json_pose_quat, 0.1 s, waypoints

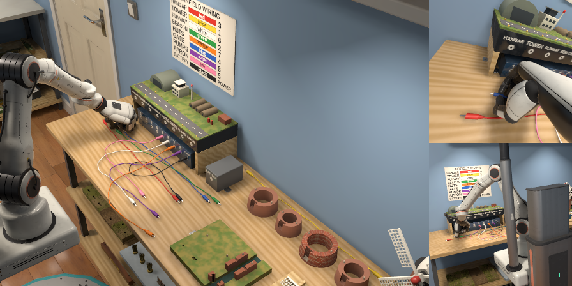R 593 373 -2, 12 27 -96, 91 -42 0, 0, tips 25 50 155, 26 78 158, 9 62 105, -14 57 94, -30 55 85. Base. Camera -134 -1266 1181, 48 65 -59, 80 -60 0
{"arm": {"position": [0.593, 0.373, -0.002], "rotation": [0.082, -0.832, -0.534, -0.123], "gripper": 0.000, "thumb": [0.025, 0.050, 0.155], "index": [0.026, 0.078, 0.158], "middle": [0.009, 0.062, 0.105], "ring": [-0.014, 0.057, 0.094], "little": [-0.030, 0.055, 0.085]}, "base": [0.000, 0.000, 0.000]}

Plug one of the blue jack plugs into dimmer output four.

{"arm": {"position": [0.592, 0.373, -0.004], "rotation": [0.081, -0.833, -0.534, -0.122], "thumb": [0.026, 0.056, 0.151], "index": [0.027, 0.072, 0.153], "middle": [0.009, 0.062, 0.101], "ring": [-0.014, 0.058, 0.091], "little": [-0.030, 0.056, 0.082]}}
